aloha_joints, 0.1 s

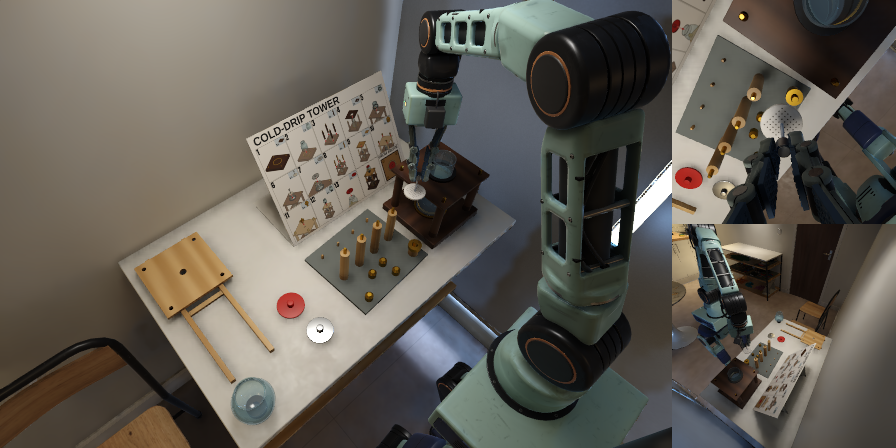R joints 3 20 -25 99 12 72 9, 428 -155 271, -13 12 -98, -66 -75 0, 13. Torso joints 399. Base. Camera 79 401 914, 45 -41 -80, -67 -75 1
[0.060, 0.357, -0.433, 1.736, 0.203, 1.260, 0.162, 0.09, 0.399, 0.000, 0.000, 0.000]

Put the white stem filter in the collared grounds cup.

[0.157, 0.432, -0.448, 1.592, 0.213, 1.335, 0.070, 0.05, 0.399, 0.000, 0.000, -0.001]
